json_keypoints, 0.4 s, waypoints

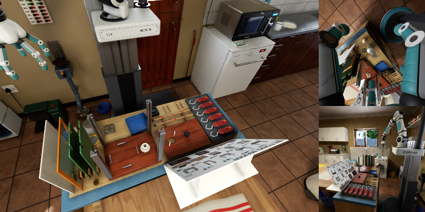R 308 -377 407, 0 0 -100, 1 100 0, 139, tips 0 -77 147, 73 -24 147, 46 63 147, -46 63 147, -73 -24 147. Base. Camera 940 -98 757, -60 25 -76, 35 94 4
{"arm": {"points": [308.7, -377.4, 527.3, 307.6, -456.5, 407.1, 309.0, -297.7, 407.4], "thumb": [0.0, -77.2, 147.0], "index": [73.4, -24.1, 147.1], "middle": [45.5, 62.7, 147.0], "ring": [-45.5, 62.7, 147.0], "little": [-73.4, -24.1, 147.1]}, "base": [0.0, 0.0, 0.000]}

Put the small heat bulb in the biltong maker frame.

{"arm": {"points": [323.1, -372.4, 489.6, 321.5, -437.6, 369.5, 323.9, -306.7, 369.8], "thumb": [0.0, -67.0, 147.0], "index": [57.2, -18.1, 147.0], "middle": [35.8, 48.3, 147.0], "ring": [-35.8, 48.3, 147.0], "little": [-57.2, -18.1, 147.0]}, "base": [0.0, -0.1, 0.000]}
